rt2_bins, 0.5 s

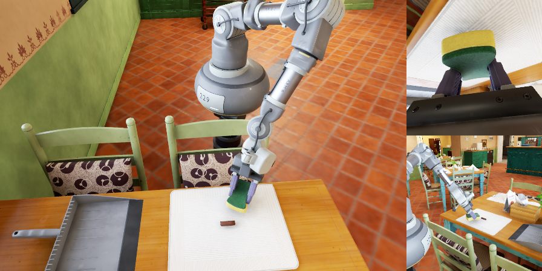R 426 353 51, 51 12 -86, -22 97 0, 47. Camera 844 577 726, -55 -49 -67, -66 75 -2

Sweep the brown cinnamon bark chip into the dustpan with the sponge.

0 156 137 120 127 128 108 132
